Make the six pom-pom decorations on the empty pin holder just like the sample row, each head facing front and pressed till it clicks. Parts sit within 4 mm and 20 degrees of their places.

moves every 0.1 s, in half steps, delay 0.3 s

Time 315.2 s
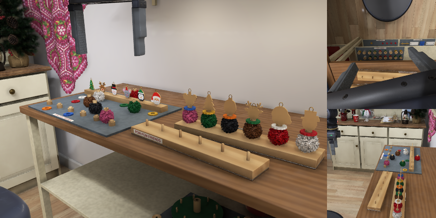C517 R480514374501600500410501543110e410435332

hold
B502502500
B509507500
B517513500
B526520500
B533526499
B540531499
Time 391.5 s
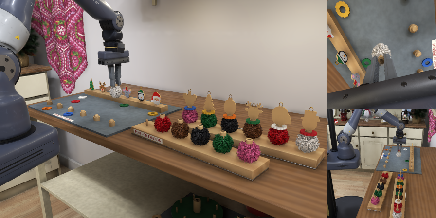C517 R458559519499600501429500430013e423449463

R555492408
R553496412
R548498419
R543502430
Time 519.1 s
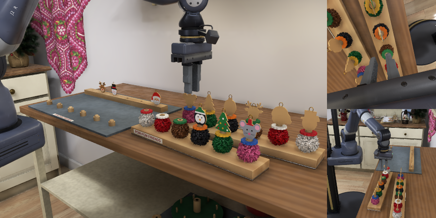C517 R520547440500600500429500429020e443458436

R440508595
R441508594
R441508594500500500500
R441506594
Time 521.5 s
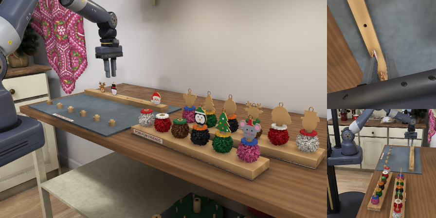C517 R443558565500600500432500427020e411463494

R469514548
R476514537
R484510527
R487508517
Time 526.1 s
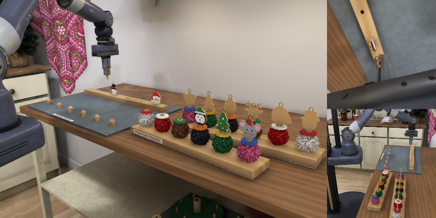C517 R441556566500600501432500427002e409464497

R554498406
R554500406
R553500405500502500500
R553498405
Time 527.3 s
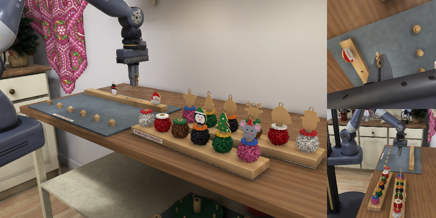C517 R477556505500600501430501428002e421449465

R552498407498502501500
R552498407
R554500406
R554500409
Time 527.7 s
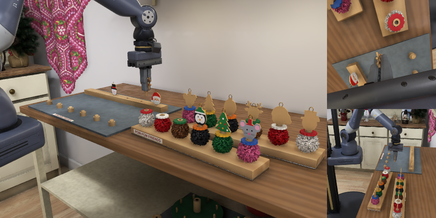C517 R489557485500600501430500428002e426449457

R550500414499502498500
R545502422
R539506430
R533508441
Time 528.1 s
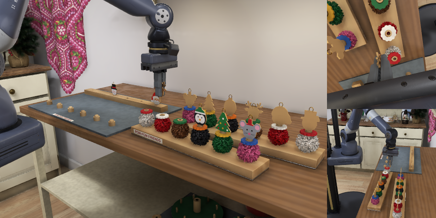C517 R501557465499600500430500429002e433451449

R527510452
R521512463
R514512474
R508510483
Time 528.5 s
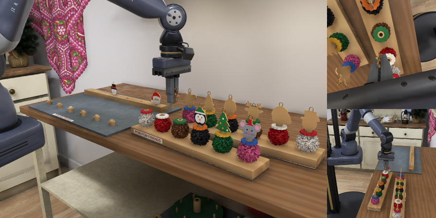C517 R510558450500600500429500429002e438455442

R505506492
R501500497
hold
hold
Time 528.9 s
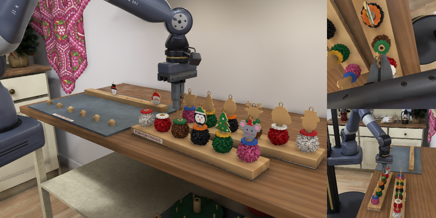C517 R513560446500600500429500429002e442457440

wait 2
R497500502
hold
R497500502
hold
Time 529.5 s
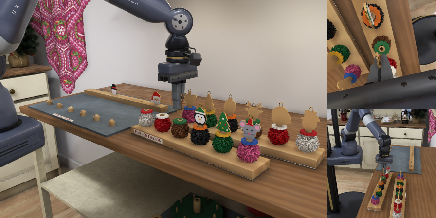C517 R513561445500600500429500429002e442457440

hold
hold
R503500493
R506502487
R506504484
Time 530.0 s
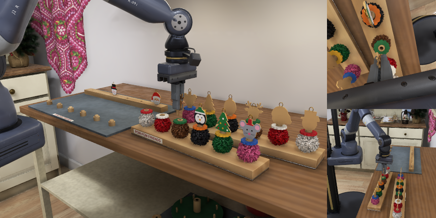C517 R512561446500600500429500429002e442457440

R505506485502500499500
R502510492
R499514498
R498516501
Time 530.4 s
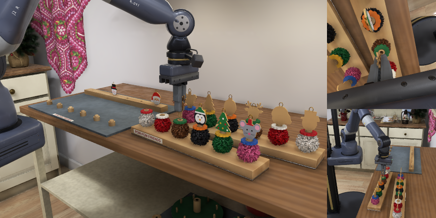C517 R514562443500600500429500429002e443458439

R498516501
R498516501
R499514498
R499512498
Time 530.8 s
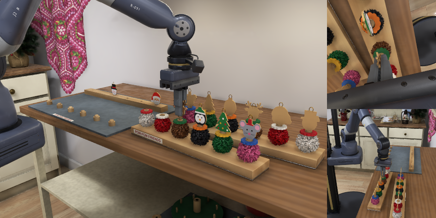C517 R514564442500600500429500429002e444459438

R497516499
R497520499
R499524498
R499528498
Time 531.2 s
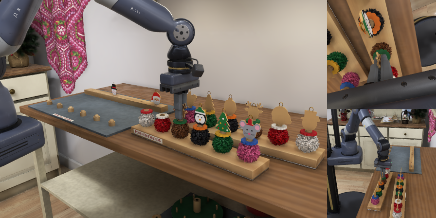C517 R514567442500600501429501429002e445460438

R497530499
hold
hold
hold
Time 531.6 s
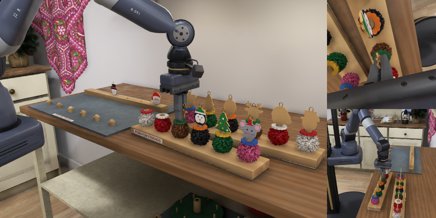C517 R514567442501600500429501429002e446461438

R497520499
R497512499
R497506499
R497498499
R497494499
hold
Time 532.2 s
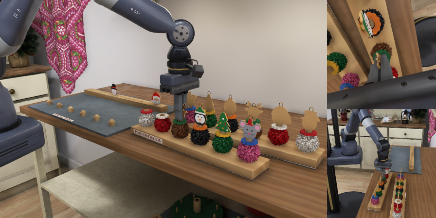C517 R514567442501600500429501429002e445461438

R498494501
hold
hold
hold
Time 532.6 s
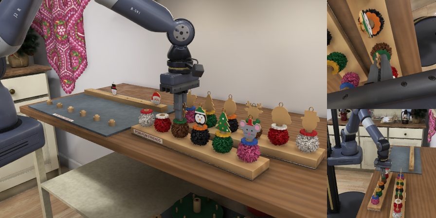C517 R514567442500600500429500429002e445460438

R498502501
R498504501
hold
R497502499
hold
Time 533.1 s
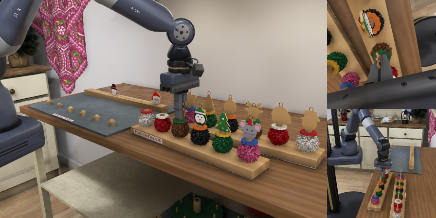C517 R514567442500600500429500429002e445460438

hold
hold
R498500501500500500518
hold
hold
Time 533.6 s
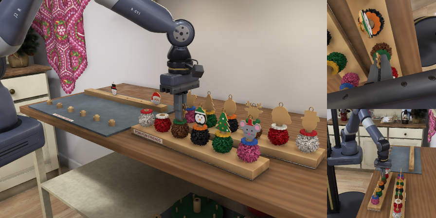C517 R514567442500600500429500429002e445460438

hold
hold
R499498498
hold
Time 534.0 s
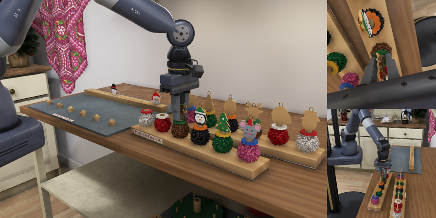C517 R514568442500600500429500429020e445460438

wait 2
R498480501
R498460501
R500442500
R500434500
R498436504
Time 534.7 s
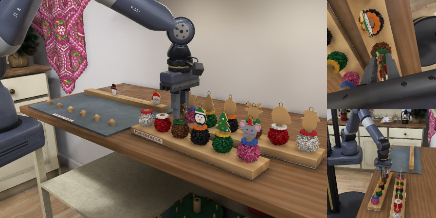C517 R514565442500600500429500429020e445460438

R496446512
R492462531
R488480555
R483498577
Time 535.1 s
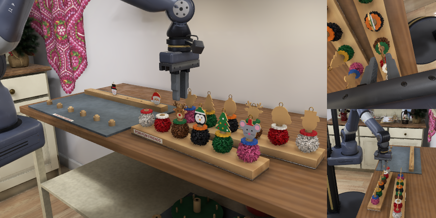C517 R514552443500600500429501429020e440455438

R478510592501498502500
R477516598
R476518600500498500500
R476518600
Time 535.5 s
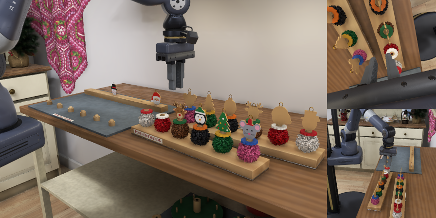C517 R512548454500600500429500429020e436453443

R476516600500498500500
R479516601
R478516599500498500500
R478518599500498500500
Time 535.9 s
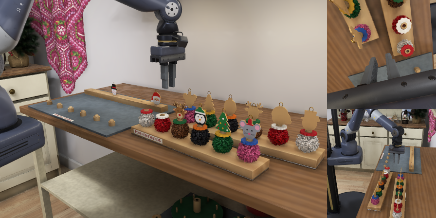C517 R506552478500600500430500428020e436454453

R478516599502498499500
R479516589502498499500
R482516583
R486516571500498500500
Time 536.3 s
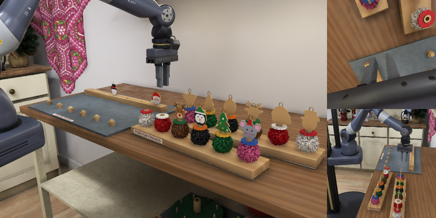C517 R502556498500600500431500427020e436458463

R485518559
R488516548
R490512540
R492510529
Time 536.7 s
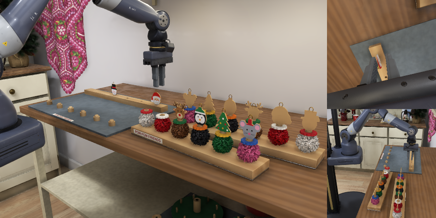C517 R498560516500600500432500426020e436463473

R495508518
R498504508
R498500501
hold
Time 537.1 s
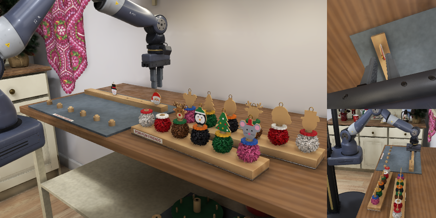C517 R495563526500600500432500426020e437467478

hold
hold
hold
hold
R501498497
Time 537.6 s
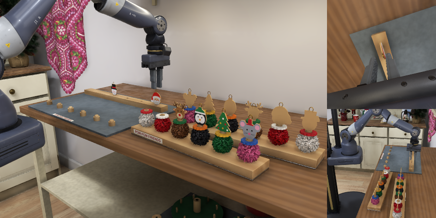C517 R495563527500600500432500426020e437468479

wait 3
R497510495
R495526492500498500500
R496540493
R498546497
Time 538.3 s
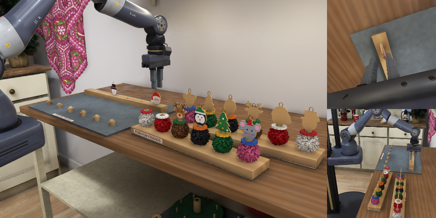C517 R496564526500600500432500426020e437468479

R498546497
R499540498
R499530498
R499520498
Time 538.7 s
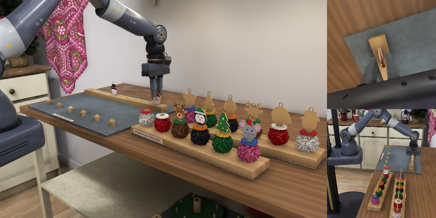C517 R495571526500600500433500426020e439470480

R499508498
R499502498
hold
hold
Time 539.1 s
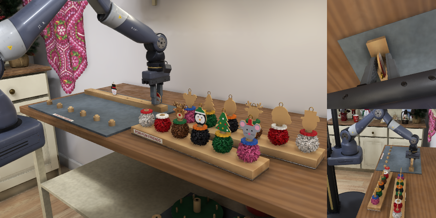C517 R495579526500600500433500426020e441473482

R499498498500500500480
hold
hold
hold
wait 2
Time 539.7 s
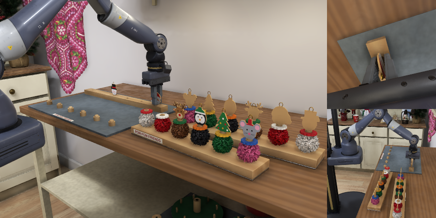C517 R495579526500600500433500426010e441474482

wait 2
R499480498
R498462497
R500452486
R501452468
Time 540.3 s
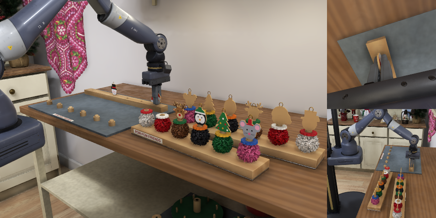C517 R495579526500600500433500426002e441474482

R504456443501502502500
R504464421
R504472405500502500500
R505476400500504500500
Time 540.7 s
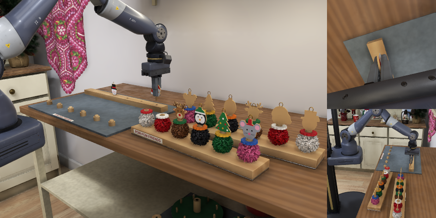C517 R495569521500600500433500426002e438468478

R506478397
R507480399500502500500
R506480401499502498500
R504480402
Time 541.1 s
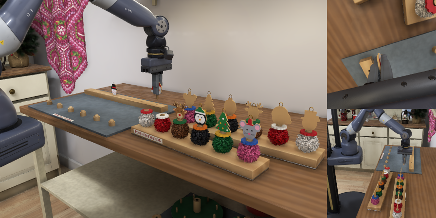C517 R497564503500600501431500427002e436460467

R503482408500502500500
R504486417
R503492427498502501500
R502498437
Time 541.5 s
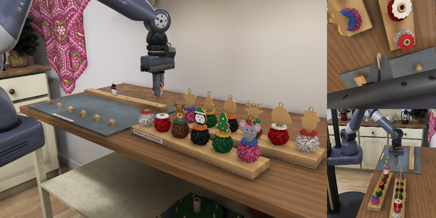C517 R499559479500600501430501428002e434454455

R503506448
R501512461500502500500
R502512473
R500510481
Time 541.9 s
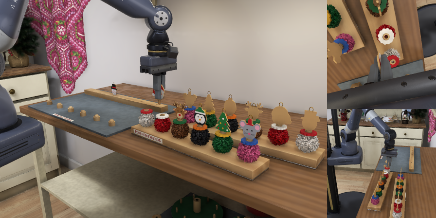C517 R499558464499600500429500429002e433451448

hold
R499502498499500498500
hold
hold
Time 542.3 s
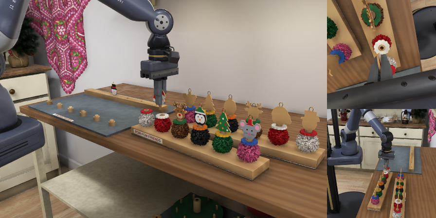C517 R500561458499600500429500430002e434452445

hold
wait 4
R501500494
R504502488
R506506484
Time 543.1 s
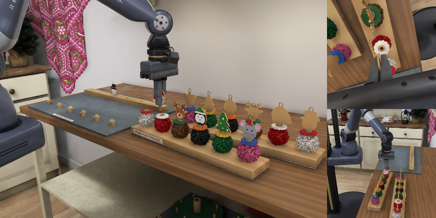C517 R500561458500600500429500430002e434452445

R506508487
R502510492
R501514497
R499516498
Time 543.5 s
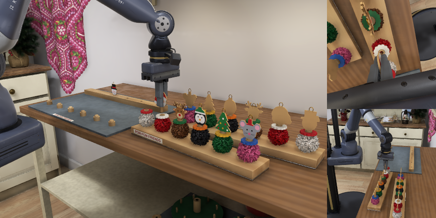C517 R501562456500600500429500430002e435452444

R497516499
R497514499
R498514501
R500514500
